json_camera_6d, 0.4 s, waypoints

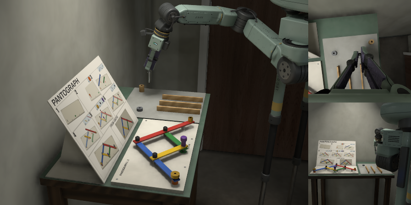R -22 -160 1657, -33 81 49, 30 -40 87, 7. Base. Camera 706, 0 -91 -42
{"arm": {"position": [-0.022, -0.160, 1.657], "rotation": [-0.894, -0.434, 0.115, 0.304, -0.397, 0.866], "gripper": 0.007}, "base": [0.000, 0.000, 0.000]}

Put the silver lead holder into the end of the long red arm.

{"arm": {"position": [0.053, -0.106, 1.532], "rotation": [-0.939, -0.336, -0.079, 0.065, -0.399, 0.915], "gripper": 0.000}, "base": [0.000, 0.000, 0.000]}
